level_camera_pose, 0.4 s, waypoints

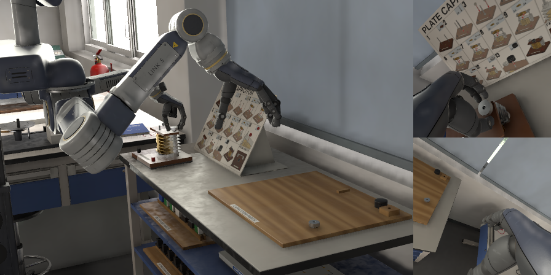R 70 292 1301, 0 100 0, 99 0 14, 96, tips 15 -12 123, 21 106 124, 4 106 125, -13 107 122, -28 104 102. L -145 514 2271, 0 100 0, -83 0 -55, 33, tips 15 -23 125, 24 -70 125, 6 -71 126, -10 -40 62, -22 -40 55. Base. Camera 651, -1 24 97, 100 5 0
R517573575500600500599500514096t500500500i500500500m500500500r500500500l500500500 L464628818500600500417500445033t500500500i500500500m500500500r500500500l500500500 B500500500

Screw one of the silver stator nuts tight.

R518573575 L464628818500600499476499403032i499500500m500500499r500500503l501501505
